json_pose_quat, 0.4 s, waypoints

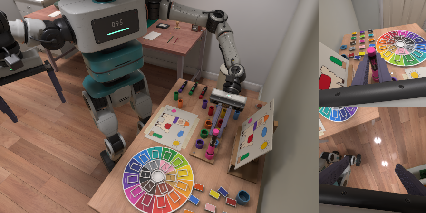R 336 -381 337, 0 0 -100, 0 -100 0, 128. L 645 102 153, 39 -77 -50, -89 -45 0, 19. Base. Camera 912 -332 759, -59 41 -70, 59 81 -2
{"right": {"position": [0.336, -0.381, 0.337], "rotation": [0.000, -1.000, 0.000, 0.000], "gripper": 0.128}, "left": {"position": [0.645, 0.102, 0.153], "rotation": [0.261, 0.737, -0.456, 0.424], "gripper": 0.019}, "base": [0.000, 0.000, 0.000]}

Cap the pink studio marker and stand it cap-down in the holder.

{"left": {"position": [0.645, 0.102, 0.133], "rotation": [0.261, 0.737, -0.456, 0.425], "gripper": 0.000}, "base": [-0.001, 0.000, 0.000]}
